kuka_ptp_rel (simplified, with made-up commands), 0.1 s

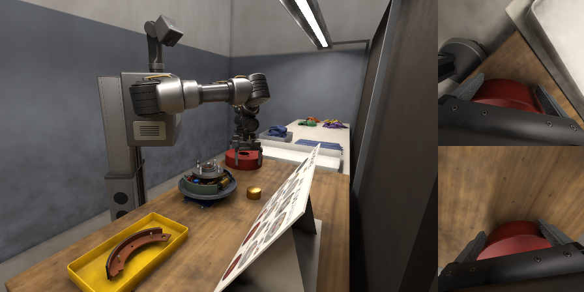R joints 97 -10 -113 83 -65 9 94, 480 59 45, 0 2 -100, -100 0 0, 110. L joints 98 37 -120 110 -63 -2 70, 481 270 26, 0 -3 -100, 100 0 0, 110. Torso joints 750. Base. Camera 235 -949 425, 9 96 -27, 100 -8 2

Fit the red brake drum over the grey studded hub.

R: PTP_REL {A1 -0.55, A2 -0.45, A3 -0.36, A4 -0.85, A5 0.24, A6 -0.13, A7 -0.31}
L: PTP_REL {A1 -0.08, A2 -0.28, A3 0.09, A4 -0.03, A5 -0.03, A6 -0.02, A7 0.26}
L: GRIP(110.0)
